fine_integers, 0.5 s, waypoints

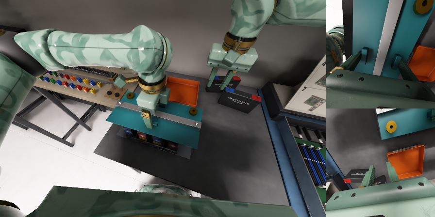R 477 -162 199, 1 0 -100, 24 97 0, 34. L 384 46 138, 0 -1 -100, 97 -25 0, 99. Base. Head 4 53. Camera 165 5 454, 60 4 -80, 7 -100 0
47685,-16186,19886,3762,31139,49,3356,38384,4631,13808,24747,19237,-50,9938,0,0,0,681,9251

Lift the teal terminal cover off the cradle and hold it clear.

47662,-16149,19986,3829,31132,51,3356,38468,5077,21304,24757,19225,-40,8937,-12,8,2,687,9245
